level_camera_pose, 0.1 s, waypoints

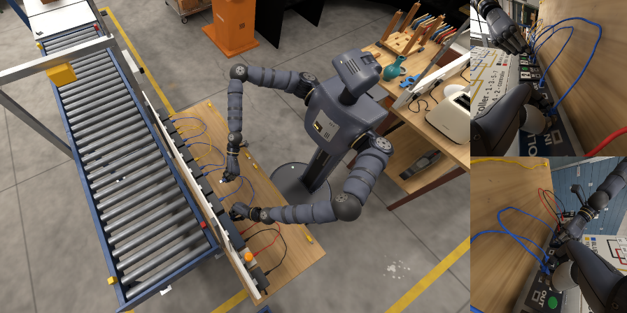R -70 1101 491, -58 74 -34, 51 1 -86, 4, tips 15 33 124, 16 59 126, 7 44 64, -10 43 57, -21 41 52. L -32 1133 300, -55 77 -31, 51 2 -86, 2, tips 17 -36 124, 16 -60 126, 6 -45 63, -10 -43 56, -22 -42 51. Base. Camera 1227, -2 87 49, 100 2 0
R483775373442574466551501414004t500500500i500500500m500500500r500500500l500500500 L492783325445577469551502414002t500500500i500500500m500500500r500500500l500500500 B500500500

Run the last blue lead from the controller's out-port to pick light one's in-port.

R482776372442574466551501414000t501509497i501491497m500500499l500501499 L492783325445577469551502414000t502466483i507536480m501500501r499500500
